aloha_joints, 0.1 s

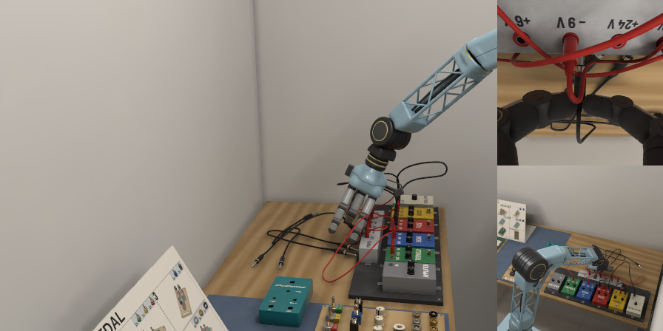R joints 20 17 4 116 24 28 -134, 701 -130 76, 40 10 -91, -15 99 4, 5, tips 0 -15 158, 30 94 176, 0 13 161, -30 94 176. Torso joints 320. Base. Camera 241 1500 722, 41 -87 -27, -91 -41 -5
[0.345, 0.289, 0.064, 2.022, 0.420, 0.493, -2.342, 0.03, 0.000, -0.015, 0.158, 0.030, 0.094, 0.176, 0.000, 0.013, 0.161, -0.030, 0.094, 0.176, 0.320, 0.000, 0.000, 0.000]

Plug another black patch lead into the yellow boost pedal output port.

[0.267, 0.311, -0.007, 1.950, 0.277, 0.641, -2.200, 0.00, 0.000, -0.009, 0.154, 0.030, 0.094, 0.176, 0.000, 0.003, 0.155, -0.030, 0.095, 0.176, 0.320, 0.000, 0.000, 0.000]
